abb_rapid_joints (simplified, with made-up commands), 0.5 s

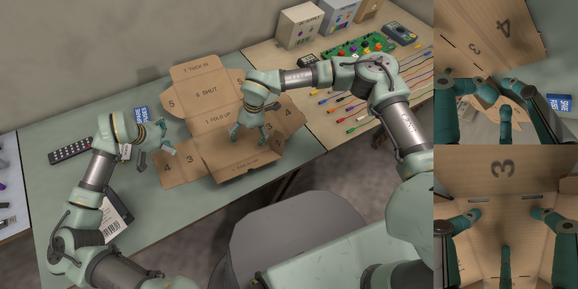R joints 94 19 -106 89 -111 89 72, 522 -64 17, -1 0 -100, -87 49 1, 88, tips 0 -52 147, 46 26 147, -44 25 147. L joints 58 45 -48 96 -128 98 101, 563 211 53, 22 -46 -86, 4 89 -46, 10, tips 0 0 147, 17 -10 108, -16 -9 108. Torso joints 259. Base. Camera 94 215 763, 49 -19 -85, -35 -94 1
T_ROB_R: MoveAbsJ [94.4,18.9,-106.2,88.6,-111.2,89.5,71.7], v10, fine, tool0;
T_ROB_R: g_MoveTo 87.8;
T_ROB_R: Set_thumb [0.0,-51.9,146.8];
T_ROB_R: Set_index [46.1,25.9,146.6];
T_ROB_R: Set_middle [-44.2,25.2,146.5];
T_ROB_L: MoveAbsJ [58.0,45.4,-47.5,95.8,-128.3,97.7,100.6], v10, fine, tool0;
T_ROB_L: g_MoveTo 9.6;
T_ROB_L: Set_thumb [0.0,0.2,146.9];
T_ROB_L: Set_index [16.8,-9.7,107.8];
T_ROB_L: Set_middle [-16.4,-9.3,108.0];
Set_torso [259.2];
Set_base [0.0,0.0,0.0];

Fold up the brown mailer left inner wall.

T_ROB_R: MoveAbsJ [94.1,19.1,-107.6,89.0,-111.6,87.9,72.5], v20, fine, tool0;
T_ROB_R: g_MoveTo 87.5;
T_ROB_R: Set_thumb [0.0,-53.1,147.2];
T_ROB_R: Set_index [50.1,24.8,147.6];
T_ROB_R: Set_middle [-40.2,24.2,147.7];
T_ROB_L: MoveAbsJ [56.8,53.6,-47.8,90.0,-120.3,107.0,89.1], v200, fine, tool0;
T_ROB_L: g_MoveTo 9.7;
T_ROB_L: Set_thumb [0.0,0.0,146.9];
T_ROB_L: Set_index [16.6,-9.5,108.5];
T_ROB_L: Set_middle [-16.5,-9.4,107.9];
